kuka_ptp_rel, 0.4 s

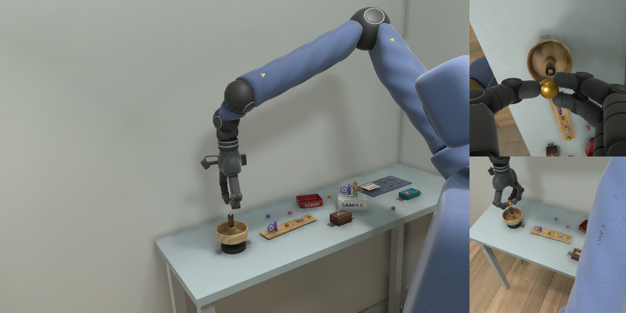R joints 141 14 -125 105 -57 42 -146, 698 13 1001, 1 1 -100, 81 -59 0, 14, tips 0 -20 158, 15 17 160, -15 17 160. Torso joints 458. Camera -82 794 1505, 66 -68 -30, -73 -67 -8

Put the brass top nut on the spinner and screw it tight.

PTP_REL {A1 -1.47, A2 -0.62, A3 -0.12, A4 -0.37, A5 0.52, A6 -1.27, A7 0.41}
GRIP(0.4)
